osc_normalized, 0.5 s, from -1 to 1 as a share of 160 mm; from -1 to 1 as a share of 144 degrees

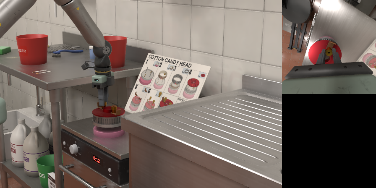R 533 -117 123, 0 0 -100, 87 49 0, 23. Base. Camera -477 -1713 661, 58 77 -26, 80 -60 -1

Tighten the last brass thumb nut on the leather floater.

[0.004, 0.001, -0.002, 0.002, 0.001, -0.448, 0.79, 0.000, 0.000, 0.000]
